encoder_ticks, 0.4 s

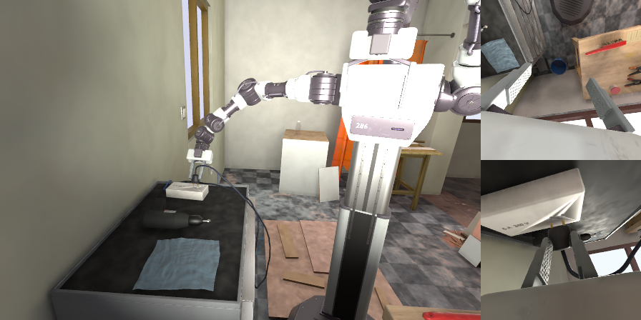R joints 93 106 -137 72 -10 42 56, 289 -667 1042, 65 26 -71, -37 93 -1, 33. L joints 157 -6 -137 94 -25 63 -160, 445 -31 1421, 0 0 -100, 0 100 0, 104. Torso joints 935. Camera 1059 -3 1463, -83 -47 -31, -50 87 2
3107,3258,489,2869,1933,2529,2690,33,3834,1976,486,3115,1769,2762,226,104,935

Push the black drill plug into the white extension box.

3188,3257,410,2844,1939,2540,2694,0,3833,1977,487,3118,1769,2759,226,104,936
